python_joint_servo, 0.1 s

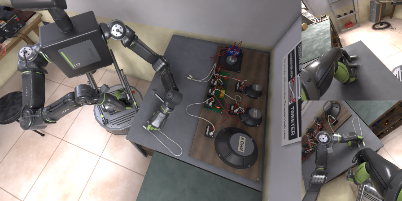R joints 74 14 -67 103 79 -71 107, 374 160 174, -52 70 -49, 77 15 -62, 11, tips 18 28 107, 18 65 107, 7 44 74, -10 40 66, -22 39 59. L joints 31 36 -16 87 82 -82 -23, 488 207 1, -23 -34 -91, -69 72 -10, 11, tips 18 -29 106, 18 -65 108, 7 -44 75, -10 -40 66, -22 -39 59. Torso joints 301. Base. Camera 775 176 807, -46 9 -88, 36 93 -9
right.servo_j([1.299, 0.236, -1.178, 1.805, 1.385, -1.233, 1.869])
right.gripper.move(0.011)
right.move_thumb(0.018, 0.028, 0.107)
right.move_index(0.018, 0.065, 0.107)
right.move_middle(0.007, 0.044, 0.074)
right.move_ring(-0.010, 0.040, 0.066)
right.move_little(-0.022, 0.039, 0.059)
left.servo_j([0.542, 0.632, -0.288, 1.521, 1.429, -1.425, -0.409])
left.gripper.move(0.011)
left.move_thumb(0.018, -0.029, 0.106)
left.move_index(0.018, -0.065, 0.108)
left.move_middle(0.007, -0.044, 0.075)
left.move_ring(-0.010, -0.040, 0.066)
left.move_little(-0.022, -0.039, 0.059)
torso.move(0.301)
base.move(0.000, 0.000, 0.000)

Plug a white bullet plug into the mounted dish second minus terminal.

right.servo_j([1.298, 0.235, -1.178, 1.803, 1.385, -1.232, 1.867])
right.move_thumb(0.017, 0.028, 0.107)
right.move_middle(0.007, 0.044, 0.073)
right.move_little(-0.021, 0.039, 0.059)
left.servo_j([0.526, 0.625, -0.291, 1.502, 1.424, -1.410, -0.433])
left.gripper.move(0.004)
left.move_thumb(0.018, -0.034, 0.106)
left.move_index(0.018, -0.060, 0.108)
